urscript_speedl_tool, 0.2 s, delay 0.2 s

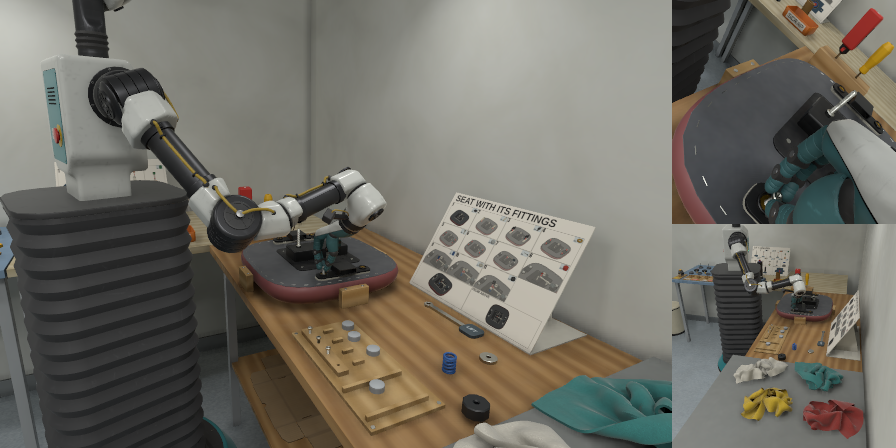R -23 393 1050, -11 99 3, -66 -10 74, 3, tips 15 37 124, 24 55 126, 7 55 125, -10 41 61, -22 40 55. Base. Camera 473, 0 26 97, 100 -2 0

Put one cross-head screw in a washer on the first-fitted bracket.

speedl(in_tool([-0.001, -0.001, 0.018, 0.00, 0.00, 0.00]), a=5)
rq_move(254)
set_thumb([0.000, 0.000, 0.000])
set_index([0.000, 0.000, 0.000])
set_middle([0.000, 0.000, 0.000])
set_ring([0.000, 0.000, 0.000])
set_little([0.000, 0.000, 0.000])
set_base([0.000, 0.000, 0.00])
